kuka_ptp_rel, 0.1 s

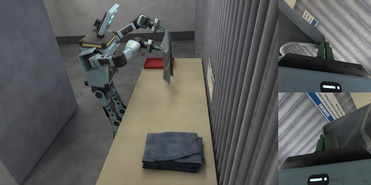R joints 111 31 -89 112 32 -83 23, 573 -103 483, 95 -2 -31, -26 47 -84, 3. L joints 121 25 -84 93 52 -78 6, 599 86 591, 91 -4 -41, 38 44 81, 4. Torso joints 517. Base. Camera 782 -1735 1127, -22 81 -54, 97 20 -10

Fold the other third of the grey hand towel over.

R: PTP_REL {A1 1.31, A2 0.59, A3 0.14, A4 -0.98, A5 2.68, A6 1.51, A7 -4.44}
R: GRIP(3.5)
L: PTP_REL {A1 0.23, A2 0.26, A3 -0.37, A4 -0.12, A5 0.90, A6 0.35, A7 -3.05}
L: GRIP(4.0)
